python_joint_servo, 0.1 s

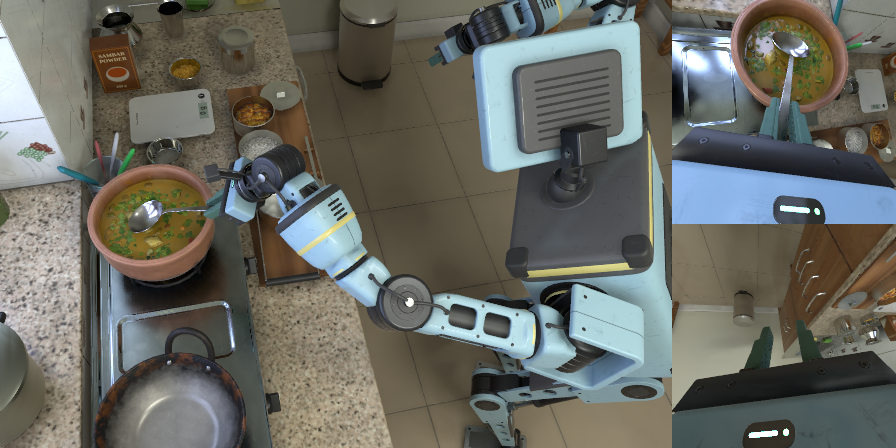R joints 39 124 12 130 93 -76 85, 431 -425 1053, 45 -36 -82, 64 77 0, 33. L joints 135 15 -69 47 60 -82 -140, 781 188 1115, 66 3 -75, 15 -98 10, 14. Torso joints 323. Base. Camera 395 866 2157, 12 -56 -82, -97 -25 3
right.servo_j([0.688, 2.169, 0.206, 2.273, 1.617, -1.331, 1.492])
right.gripper.move(0.033)
left.servo_j([2.364, 0.255, -1.197, 0.825, 1.039, -1.428, -2.439])
left.gripper.move(0.014)
torso.move(0.323)
base.move(0.000, 0.000, 0.000)

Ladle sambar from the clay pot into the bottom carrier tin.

right.servo_j([0.690, 2.168, 0.204, 2.274, 1.616, -1.332, 1.491])
left.servo_j([2.321, 0.288, -1.196, 0.896, 1.027, -1.414, -2.400])
left.gripper.move(0.000)
